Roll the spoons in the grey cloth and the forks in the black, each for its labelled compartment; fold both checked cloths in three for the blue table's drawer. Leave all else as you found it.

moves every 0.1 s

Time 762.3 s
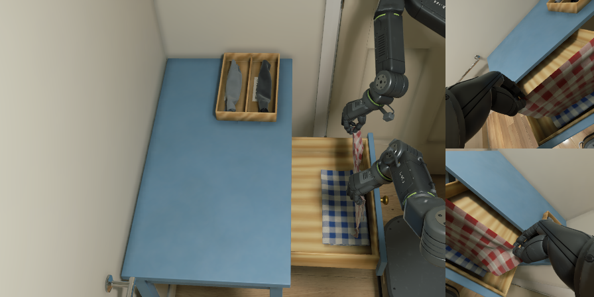C553 R571806489512599498402512514000t514538603i518548606m503545605r489541602l476543592e603730555 L568807434512599499599488492000t513462602i517452605m503453604r489457602l477455592e588733361

R484506502501500504500 L484507501500500504500
R484506502501500504500 L484507501500500504500
R485507502501500504500 L485507501500500504500
R485506502500500504500 L485507501500500504500
R486506502500500503500 L486507501
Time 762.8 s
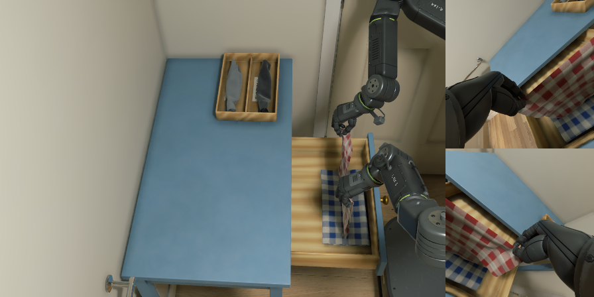C553 R564809489507600499401507514000t514538603i518548606m503545605r489541602l476543592e601732554 L560811434507600499599493492000t513462602i517452605m503453604r489457602l477455592e587736363

R486506502500500503500 L486507501501500503500
R486506501500500503500 L486506501501500503500
R486505501501500503500 L487506501501500503500
R487504501501500503500 L487505501500500503500
R488504502 L487504501500500503500
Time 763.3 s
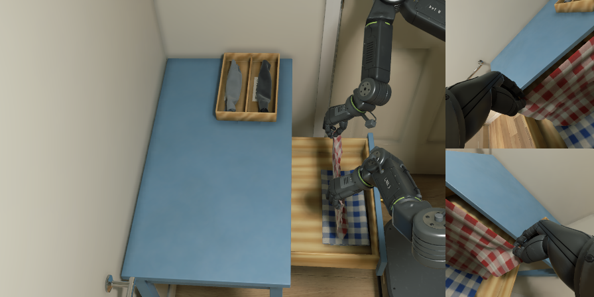C553 R558812490503600500401503514000t514538603i518548606m503545605r489541602l476543592e600734552 L554814435503600500600497492000t513462602i517452605m503453604r489457602l477455592e586738364

R488503502500500503500 L488503501
R488503502 L488503501500500502500
R487502501500500503500 L488502501500500502500
R486501501 L485501501501500503500
R484501502500500503500 L483500502501500503500
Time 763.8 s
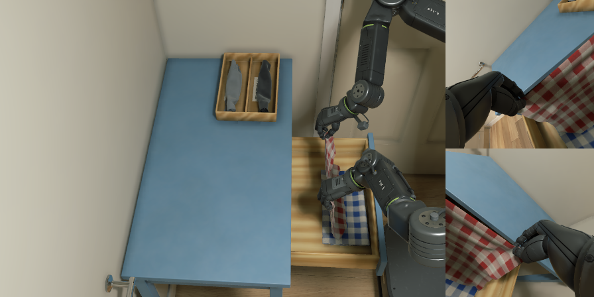C553 R552813490500600500401500514000t514538603i518548606m503545605r489541602l476543592e599736551 L548815435500600500600500491000t513462602i517452605m503453604r489457602l477455592e585740365

R482501502 L482500502501500503500
R482501502500500503500 L482500502
R484500502 L485500501500500502500
R488499501 L488500501500500502500
hold
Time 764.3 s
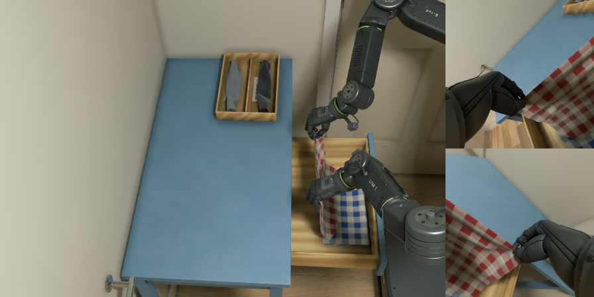C553 R544814491497600500401497514000t514538603i518548606m503545605r489541602l476543592e598737550 L541815436497600500600503491000t513462602i517452605m503453604r489457602l477455592e583741366

L497499500
Li500509497
hold
Lm501503499
hold
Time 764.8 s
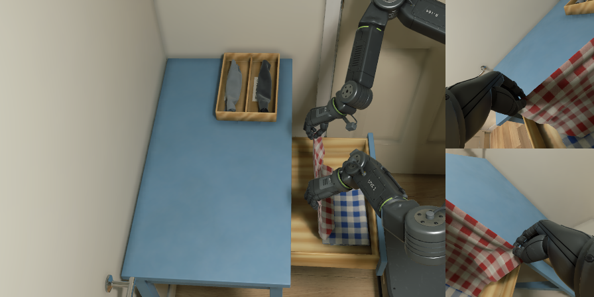C553 R544814491497600500401497514000t514538603i518548606m503545605r489541602l476543592e597737550 L540815436497600500600503491000t514462602i518452605m503453604r489457602l477455592e583741367

Lt501490496
Lm500503499l500501500
hold
Li499509497
hold
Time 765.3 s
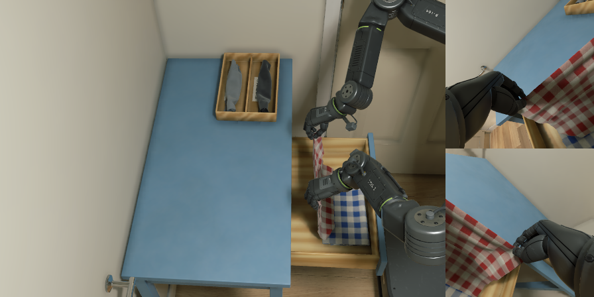C553 R544814491497600500401497514000t514538603i518548606m503545605r489541602l476543592e597737550 L540815436497600500600503491000t514462602i518452605m504453604r489457602l476456592e583741367

hold
Lr500501500
R500500500 L500500500
R496503501e497500495 L497502500
R492507501 L493505500e497501506
R487511501 L488508501m500503499
R485513501 L485510501
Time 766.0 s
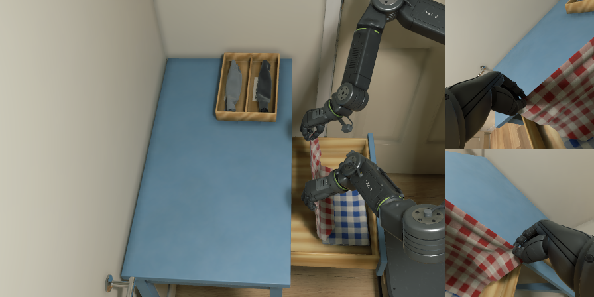C553 R540816491497600500401497514000t514538603i518548606m503545605r489541602l476543592e596737549 L537817436497600500600503491000t514463602i518453605m503454604r489458602l476456592e583741368

R485514502 L485512502t501489495i499510496
R487514502 L486512501
R488513501 L488512501
R490512501501500501500 L490511501
R492509501 L492509501
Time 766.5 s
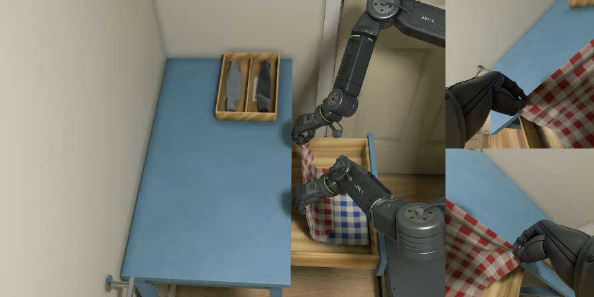C553 R534822492497600500401497514000t514538603i518548606m503545605r489541602l476543592e594742546 L531823437497600500600503491000t514463602i519453605m503454604r489458602l476456592e581745371

R495507501 L494506500
L497503500
hold
hold
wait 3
R500500500 L501500500
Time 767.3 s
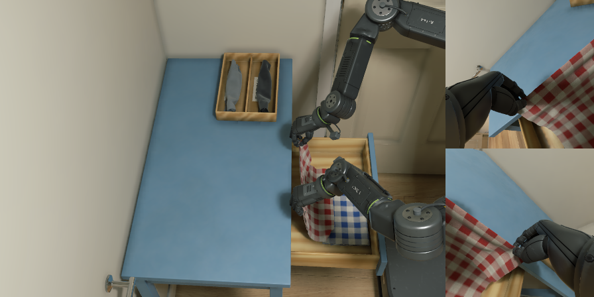C553 R533824492497600501401496514000t514538603i518548606m503545605r489541602l476543592e593743545 L529824437497600500600503491000t514463602i519453605m503454604r489458602l476456592e580746372

R501505500e499506499 L501505500e499504502
R501514500e499514499 L501514500e499512503
R501524500e499523499 L501523500e499522502
R501529500e499528499 L501529500e499528502
R501527500e499527499 L501527500e500527501
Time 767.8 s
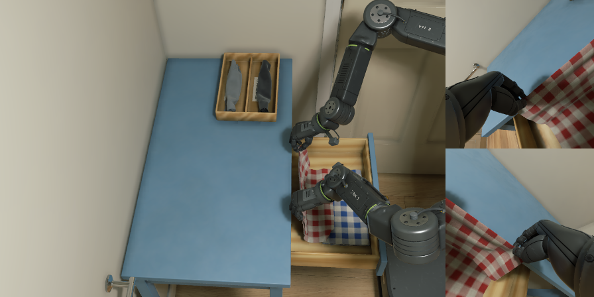C553 R533832492497600501401497514000t514538603i518548606m503545605r489541602l476543592e593749545 L529832437497600500600503491000t514463602i519453605m503454604r489458602l476456592e580752372

R501525500e500526500 L501525500e500526501
R501520500e501524501 L501520500e500524500
R501512500e501516501 L501512500
hold
hold
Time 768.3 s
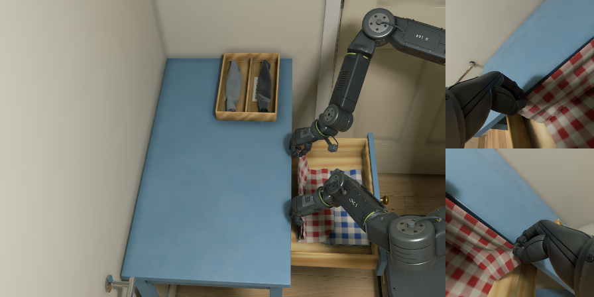C553 R533838492497600501401496514000t514538603i518548606m503545605r489541602l476543592e593757545 L529838437497600500600503491000t514463602i519453605m503454604r489458602l476456592e580760372

hold
hold
hold
hold
hold
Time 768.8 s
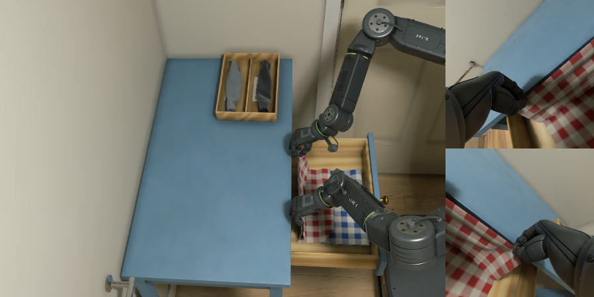C553 R533838492497600501401496514000t514538603i518548606m503545605r489541602l476543592e593757545 L529839437497600500600503491000t514463602i519453605m503454604r489458602l476456592e580760372

R501502500500500501500 L502502499500500501500
R502504500500501502500 L502504499500500502500
R502508500500501503500 L502507499500500503500
R503510500500501503500 L502509500500500504500
R503512500500501503500 L502511500
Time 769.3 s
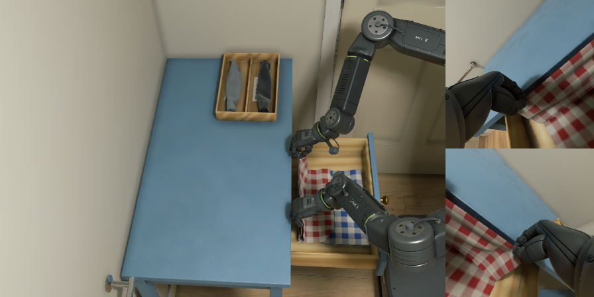C553 R533841492494600501401494515000t514538603i518548606m503545605r489541602l476543592e593759545 L530841437493600500599507491000t514463602i519453605m503454604r489458602l476456592e580762372

R503511500500501503500 L502511500501500503500
R505510500 L503510499
R506508500 L505508499
R509506500 L509507499
R511506499 L511505499
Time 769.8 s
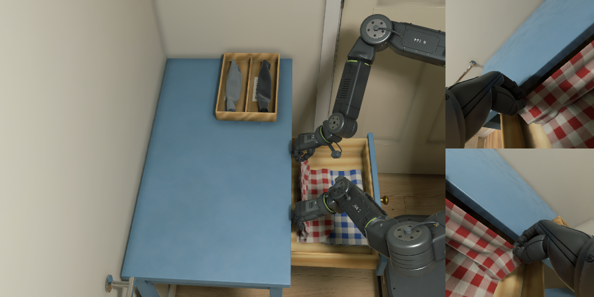C553 R535845492491600501402491516000t514538603i518548606m503544605r489541602l476543592e593763545 L531845437491600501599509491000t514463602i519453605m503454604r489458602l476456592e580766371

R513506499 L513506499e500502500
R513507499 L514507498
R514509499 L515509498
R515510499 L517510498
R517512499 L518512499
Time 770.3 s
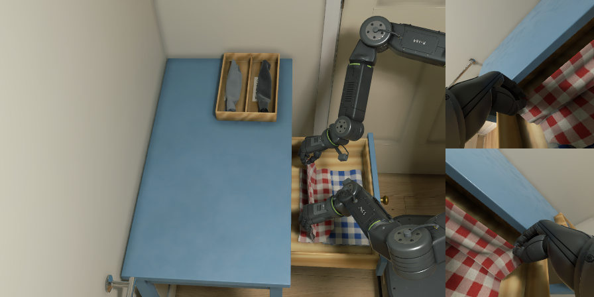C553 R541848491491600501402491515000t514538603i518548606m503544605r489541602l476543592e593765546 L537849436491600501599509491000t514463602i519453605m503454604r489458602l476456592e581768370

R518514499 L518513499
R518515499 L518515499
R518515498 L519515498
R518515498 L519515498
R518514498 L518514498e501509500
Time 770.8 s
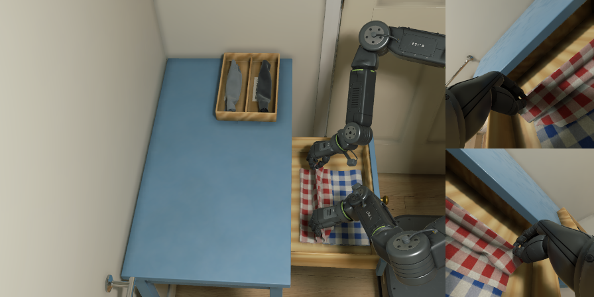C553 R548855491491600501402491515000t514538603i518548606m503544605r489541602l476543592e594770546 L545855435491600501599509491000t514463602i519453605m503454604r489458602l476456592e582773369

R518514499500500499500 L518514498499500499500e500508502
R517513499 L517514498e500508502
R516514499 L517514498e501510501
R516513499500500499500 L516512499500500499500e501508500
R515512499 L516512499
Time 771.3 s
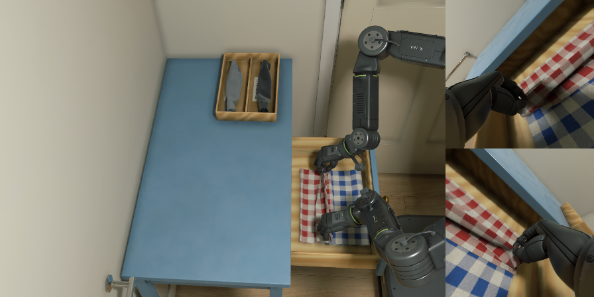C553 R555861490493600501401493516000t514538603i518548606m503545605r489541602l476543592e594774546 L551861435493600500599507491000t514463602i519453605m503454604r489458602l476456592e582776369

R516511499 L515511499
R515510499 L515510498
R514509499 L514509498
R512508499 L512507499
R509505499 L509506499
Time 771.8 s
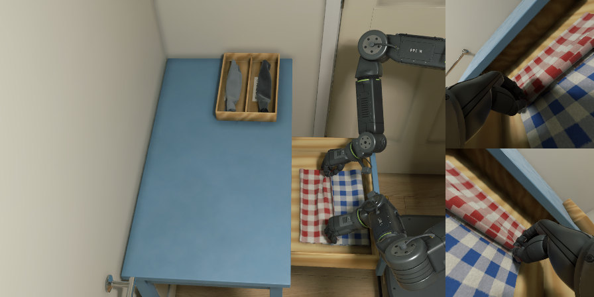C553 R560865490493600501401493516000t514538603i518548606m503545605r489541602l476543592e595778546 L557865434493600501599507491000t514463602i519453605m503454604r489458602l476456592e583780369

R506503500 L506503499
R503501500
hold
hold
R503500500500500499500 L502500500500500499500
R505500500500500497500 L503500500500500498500
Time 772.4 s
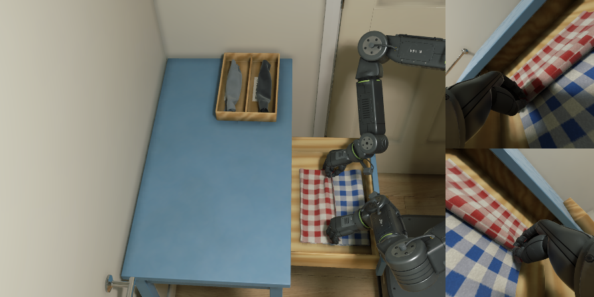C553 R562865489494600501401493515000t514538603i518548606m503545605r489541602l476543592e595778546 L558866434493600501599507491000t514463602i519453605m503454604r489458602l476456592e583781369

R507499500499500496500e499496499 L505499500
R508499500499500496500 L505499499500500497500
R508499500499500496500t500508497i499492497m501498499r500502500l500502500 L505499499t500493497i499507497m500502499r500498500l500499500
R506499499t499499500i499497499m500502500r500506500l500504500 L504499499500500498500t499502500i499501499m500498500r500494500l500495500
R505499500500500498500t499492502i500501500m500505501r500506500l500508500 L504499500499500498500t499508502i499498500m500496501r500494500l501494500
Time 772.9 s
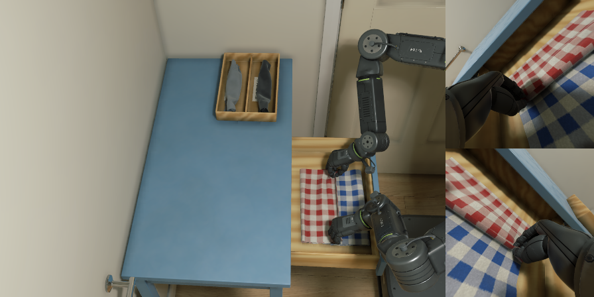C553 R564865489499600500401499515000t514537603i518549606m503546605r489544602l476545592e595777546 L560866434497600501600503491000t514464602i518452605m503453605r489455602l476453592e583781369

R504498500500500498500t499492502r500507500 L504498500t499510502i499497500r500493500l500495500
R504498500t499488501i500505499m500506500r500508500 Lt499511502i499495500m500495500r500494500l500495500
R503497500t499495501i500502500m500502500r500504500l500503500 L503497500500500499500t500506501m500497500l500495500
R503498500500500499500t500494500i500505500m500505500r500506500l500506500 L503497500500500498500t500504500i500496500m500496500r500495500l500494500
R503497500t500498500i500502500m500502500r500503500l500505500 L503497500t500502500
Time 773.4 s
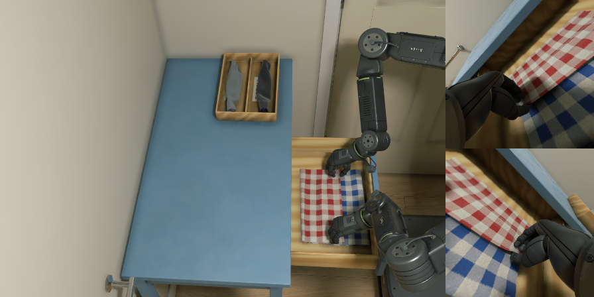C553 R566865489501600500401501515014t513526605i518552605m503552606r489553602l476554592e595776547 L561865434499600500600501491015t513475604i517447605m503447605r489447602l477445592e583780368

R503498499500500499500t500496500i500504500m500505500r500505500l501506500 L503497500500500498500t500503500i501497500m500496500r500496500l500496500
R503497499500500499500t500499500i500501500m500501500r500502500l501502500
R503497499t500496500i500504500m500504500r500504500l500504500 L502497500500500498500t500504500i500496500m500496500r500497500l500496500
R502496500499500499500t500498500i500502500m500502500r500502500l500502500 L502497500
R502496500t500496500i500505500m500505500r500504500l500504500 L502496500500500498500t500504500i500496500m500497500r500496500l500496500e498493501
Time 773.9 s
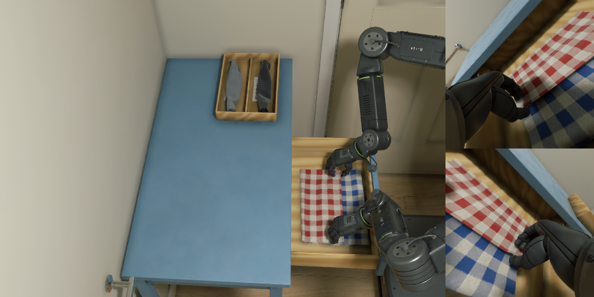C553 R566864489502600499401502515023t512522605i518557605m503557605r489558602l477559592e595776547 L562864434502600500600498491024t512479604i518442605m503442605r489442602l477440592e583779368

R501495500499500498500t500498500i500502500m500502500r500501500l500501500 L502495500500500498500m500498500
R501492500500500498500t500497500i500503500m500503500r500503500l500503500 L501491500500500497500t500503500i500498500m500498500r500497500l500498500
R499488500500500498500 L500488500i500498500m500498500r500498500l500498500
R498484500500500498500t500497500i500503500m500502500r500503500l500503500 L498483500499500497500t500502500m500498500
R497481501500500497500i500502500 L497481500499500497500t500502500i500498500m500498500r500498500l500498500
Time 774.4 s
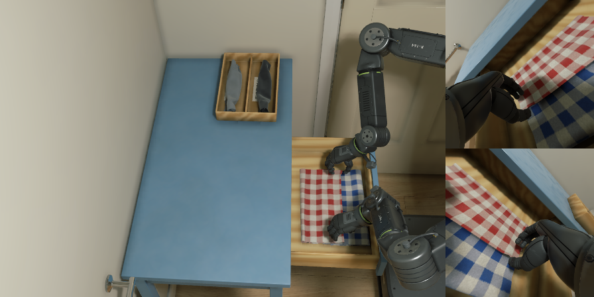C553 R566859489505600499401505516030t512518605i518561605m503561605r489561602l477563592e595773548 L562860434505600500599495491031t512482604i518439605m503439605r489438602l477437592e583775367

R495478501500500497500i500502500m500502500l500502500 L495478501499500497500r500499500
R493477501499500497500t500498500r500501500 L493476501500500497500m500499500r500499500
R491475501499500497500i500501500 L491475501e499479499
R489475501i500501500m500501500r500502500l500501500 L489475501500500498500t500501500i500499500m500499500r500499500l500499500e499478499
R490478501500500498500 L490478501500500498500e499483500
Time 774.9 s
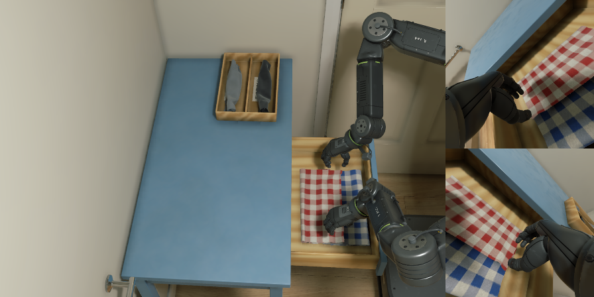C553 R563850489509600498402509515034t512516605i518563605m503563606r489563602l477565592e596765550 L558850434509600499599491491034t512484604i518437605m503437605r489437602l477435592e583767366

R492483501 L492482501e501487500
Le500492500
R499495500 L499495500
hold
hold
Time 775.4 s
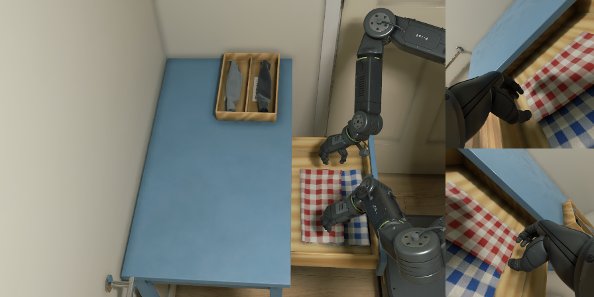C553 R561846490510599498402510515034t512516605i518563605m503563606r489564602l477565592e596762550 L556846434510599499599490491035t512484604i518437605m503437605r489437602l477435592e583764366

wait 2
R501495500e499494498 L501495500e500497500
R501487500e499486499 L501487500e500490500
R501477500e500477500 L501476500e500480499
R501469500e500472500 L501469500e500473500
R501468500e500470500 L501467500e500470500
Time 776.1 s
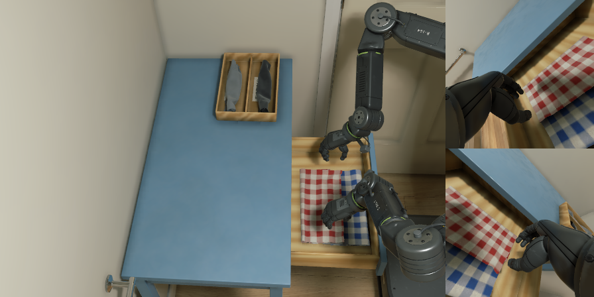C553 R561840489510599498402510515034t512516605i518563605m503563606r489564602l477565592e596755550 L556840434510599499599490491035t512484604i518437605m503437605r489437602l477435592e583758366

R501468500e500470500 L500468500e500470500
R501473500e499473499 L500473500e499473501
R501481500e499478499 L500481500e498479502
hold
hold
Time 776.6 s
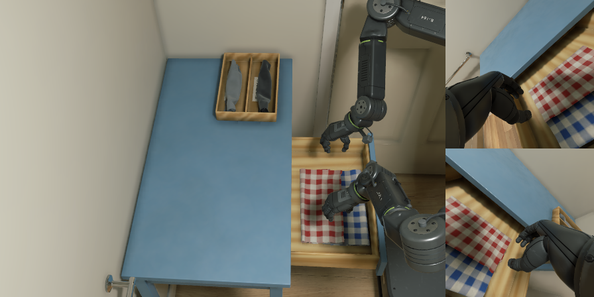C553 R561830489510599498402510515034t512516605i518563605m503563606r489564602l477565592e596745550 L556830434510599499599490491035t512484604i518437605m503437605r489437602l477435592e583748366

hold
hold
hold
Rt500498500i500502500m500502500r500501500l500502500 L502499500499501500500t500501500i500499500m500499500r500499500l500499500
R501498501 L502499501499502501500t500502500m500498500r500498500l500498500
R500498502t500497500i500503500m500503500r500502500l500503500 L502499502498504502500i500499500
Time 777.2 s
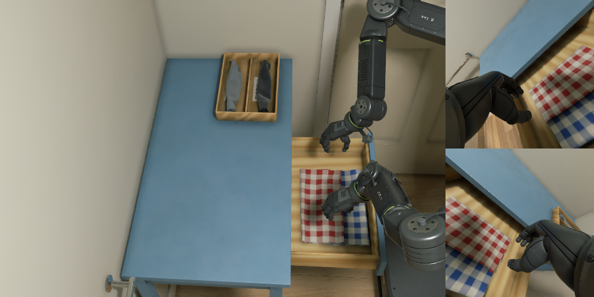C553 R561830490510599498402510515037t512515605i518564605m503564606r489565602l477566592e596745550 L556830434510600498599490490037t512485604i518436605m503436605r489436602l476434592e583747366

R500497502 L502499502497505502500i500498500
R499497503t501497500i500503500m500503500r500503500l500503500 L503499502496507503500i500499500
R499496503i500502500m500502500 L503499503495508504500t501502500i500498500m500499500r500499500l500499500
R499495504t500497500i500502500m500502500r500503500l500502500 L504500504494510505500
R499494505t500498500 L504500505493512505500m500498500r500498500l500498500
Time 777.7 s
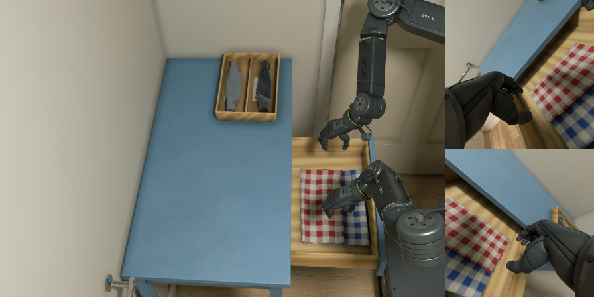C553 R560829491510599498402510515044t513511605i518568605m503568606r489568602l477570592e597744551 L557830435504599491598494480040t513487604i518434605m503434605r489434602l476433592e582747368

R499494506500500501500t500497500i500503500m500503500r500503500l500502500 L505500505493514506500t500501500m500499500
R498494506m500502500 L505499506492515506500t500501500i500499500m500499500
R498494506t500497500i500503500m500503500r500503500l500503500 L506500506491515507500t500501500e494495514
R498493507 L506500507491516507500t500502500i500498500m500499500r500499500l500499500
R498493508500500501500t500497500i500502500m500503500r501502500l501502500 L507500507490517508500
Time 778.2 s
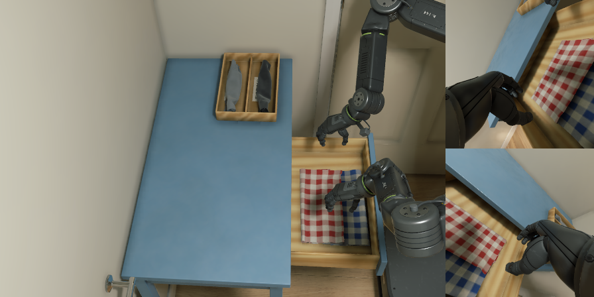C553 R559826494509600498402509515051t512508605i518571605m503571606r489572602l476574592e599742553 L558830438491597479591499459043t513489604i518433605m503433605r489433602l476431592e580746373

R498492508i500502500r501502500l501502499 L507500507490518509500m500498500r500498500l500498500
R497492508t500497500i500503500m500503500r500503500 L508500506490518509500t500501500
R497491508501500501500t500497500l500502499 L508500507490519509500t500501500i500499500m500498500r500498500
R497492508t500497500i500503500m500503500r500503500l499504499 L508500507490519509500t500501500e495496518
R498492508t500497500i500503500l499505498 L508500507489519509500t500502500i500498500l501499500
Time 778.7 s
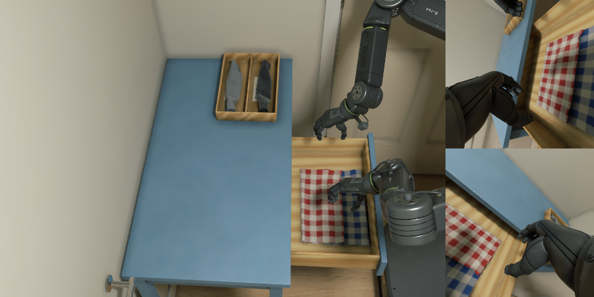C553 R557823497508600499402508515059t512504605i518575605m503575606r489575602l477575592e601740556 L561830440472591470577503436046t513490604i518431605m503431605r489430602l476429592e578745378

R498492508500501501500m500502500r500502500 L509501507490519510500
R497491508t500497500i499503500m500503500r500503500l500504499 L509501507490518510500t500502500i500498500m500499500r500499500l500498500
R497491508500500501500 L510501507490518510500e497506513
R497492508t500497500i500503500m500503500r500503500l499505498 L510501507490517509500m500498500r500498500e498510508
R498492508500500501500 L510501507491517509500t500501500e499516501
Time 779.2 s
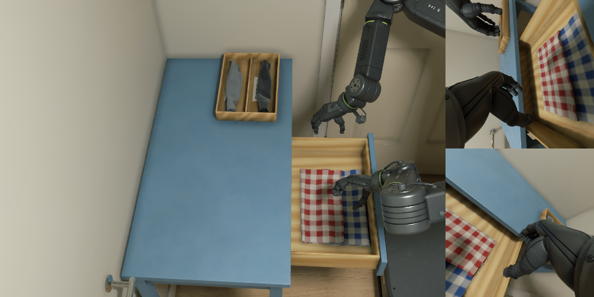C553 R556820501507600499402507516066t512500605i518579605m503579606r490579602l477580590e603738559 L564830443451581467557501418050t513492604i518429605m503429605r489429602l476427592e576745385

R498492507t500497500i500503500m501503500r500503500l500502499 L510501507492516509500t500501500i500499500m500498500l500499500e500517498
R498492507501500502500r500502500 L510501507493516510500t500501500e501519495
R498493507t500497500i500502500m500503500r500503500l500502499e506503507 L511502507493515510500t500501500i500498500r500499500e501521496
R497493508i500501500 L513502506494514510500t500501500e502521496
R498493508500500501500t500498500i500502500m500503500r500503500l500502499 L518503507495515510500t500501500l501499500e506531490
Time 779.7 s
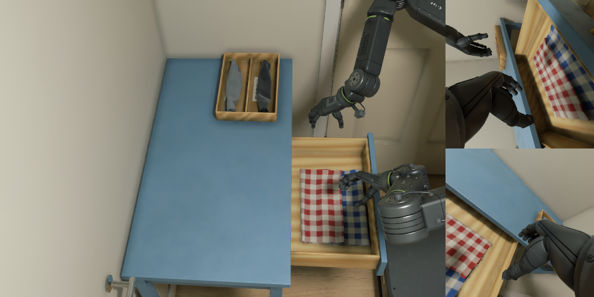C553 R554817504505600499401505516073t512496605i518582605m503582606r489583602l476582589e606738561 L567831447434569472537498407053t513493604i518428605m503428605r489428602l476426592e576753384

R498493509500500502500i500502500 L523504507496516512500t500501500e518555469
R498492509t500498500i500503500m500503500r500503500l500502499 L528505506497517513500t500501500m500499500r501499500e525562464
R497491509501500502500 L532507504498517515500e527559469
R497491509501500502500t500497500i500502500m500503500r500503500l500502499 L535508505499518516500t500501500i500499500r500499500e526548479
R497492509 L538510507500518515500r500499500e526544484
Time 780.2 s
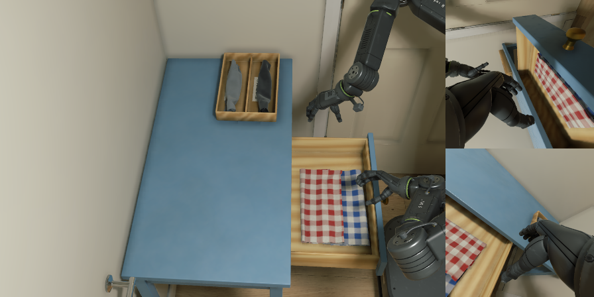C553 R553814508503600500401503516081t512493604i518586605m503586606r489587602l476585587e609737564 L579833450416554488513499401055t513494604i518427605m503427605r490427602l477426592e585775373

R498492509500500502500t500497499i500502499m500503499r500503500l500502499 L539511508500517514500t500501500m500499500l499498499e528541485
R498493508l500502499 L538513508500515513500e529539487
R498493507500500502500t501497499i500503499m500503500r500502500l500503499 L536514508500513511500t500501500r500499500e530536489
R499495505 L532515508501511508500e528532492
Rr500501500 L528517510501508506500e526530496
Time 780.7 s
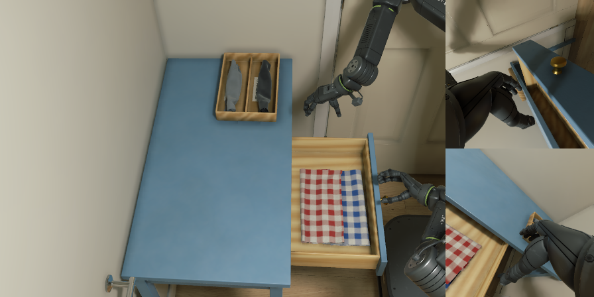C553 R552811511500600500401500516081t513489603i518588605m503590605r489590602l477587586e612736566 L593838455408539506494500400056t513495604i518426605m503426605r490426602l477427592e597791368

R500498502 L522525512e528531501
L518534513e532533504
L514538512e534532504
L512537510e533528503
L508525506e523518501
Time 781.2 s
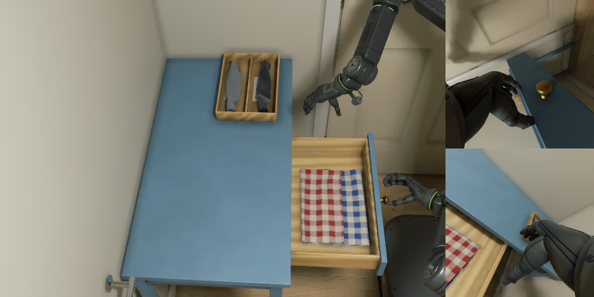C553 R552811512500600500401500516081t513489603i518589604m503590605r489590602l477587586e612736567 L600852460407537508492500400056t513495604i518426605m503426605r490425602l477427592e610805369

L504513503
hold
L500501500
hold
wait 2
L500504500t500499500m500501500r500501500l500498499
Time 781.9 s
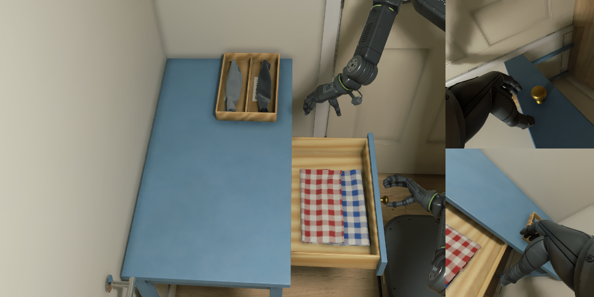C553 R552811512500600500401500516081t513489603i518589604m503590605r489590602l477587586e612736567 L600854460408537508491500400056t513495604i518426605m503426605r490425602l477427592e613807370

L500510500i500501500m501500500r500502500l500499500
L499516501t500494500i500504500m500501500
L499519501t500497500m500502500r500502500l499499499
L498517501t500496500r500503500l499501499
L497514500t500491500i499505500m500504500r500505500l500504500
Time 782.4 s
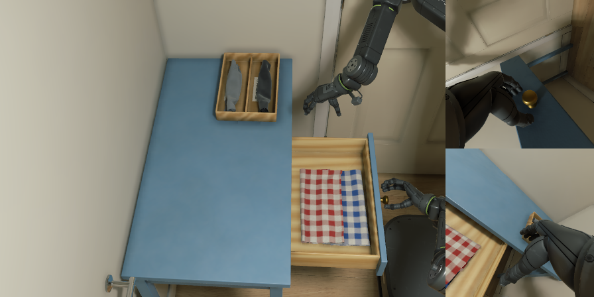C553 R552811512500600500401500516081t513489603i518589604m503590605r489590602l477587586e612736567 L600860461408537508491500400050t513491604i518430605m503428605r490428602l477427592e614809371

L496510500t500498500i500502500m500504500r500504500l500503500
L496507500t500495500i500503500m500502500
L498504500t500502500i500500501m500502500
Lt500502500
Li500499500
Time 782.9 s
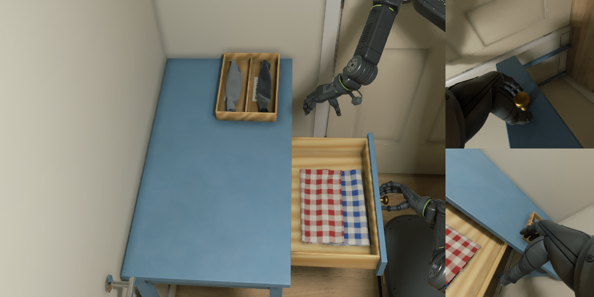C553 R552811512500600500401500516081t513489603i518589604m503590605r489590602l477587586e612736567 L598863461408537508491500400043t513488605i518433606m503432605r490432602l477430592e614809372

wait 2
Lt500498500i500502500r500503500l500502500
Lt501490499i500506500m500503500
Lt500497500i500501500m500501500l500502500
Lt501489498i500505499m500504499
Lt500501500i500502500m500502500r500502500l500501500
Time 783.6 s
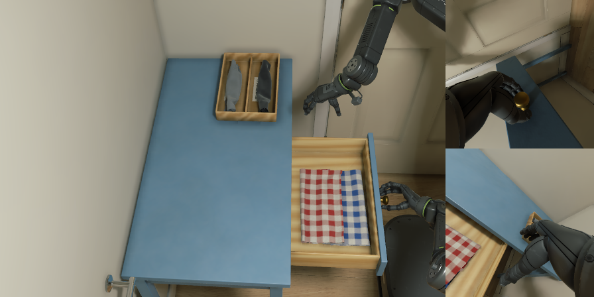C553 R552811512500600500401500516081t513489603i518589604m503590605r489590602l477587586e612736567 L598863461408538508491500400035t513483604i518436605m503434605r490435602l477433592e614809372

Lt500498500m500501500r500503500l500503500
Lt500491499i500506500m500503500
Lt499500500i500501500m500501500r500501500
Lt500495499i500504499m500503499r500503500l500503500
Lt499505501i500499500m500503500l500503500
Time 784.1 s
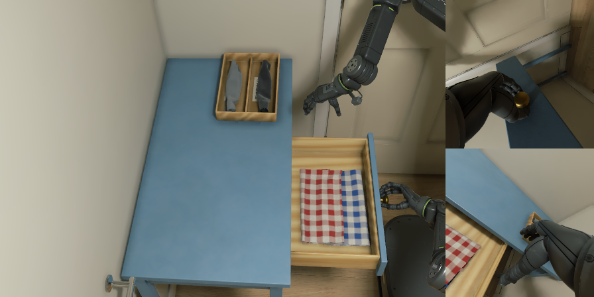C553 R552811512500600500401500516081t513489603i518589604m503590605r489590602l477587586e612736567 L598863461408538508491500400026t513478604i518441605m503437605r490438602l477436592e614809372

Lt500501501i500502500m500504500r500505500l500504500
Lm500504501l500504500
Lt500499500i500500501m500499500
Lt501490498i500504499m500501499
Lt500497500i500504500m500504500r500503500l500503500
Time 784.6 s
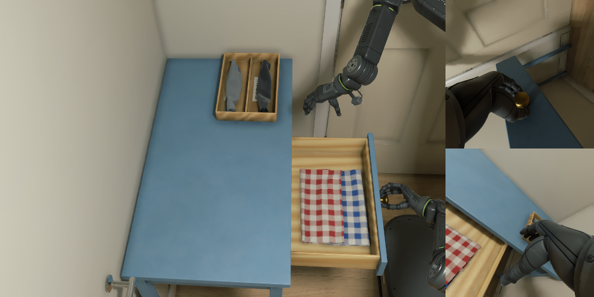C553 R552811512500600500401500516081t513489603i518589604m503590605r489590602l477587586e612736567 L598863461408538508491500400023t513477604i518442605m503440605r490442602l477441592e614809372

Lt500495499i500503499m500503500
Lt501489497i500506499m500504500r500504500l500504500
Lt502480492i499510497m500504498
hold
Lt503481493i499511497m500505499r500503500l500503500
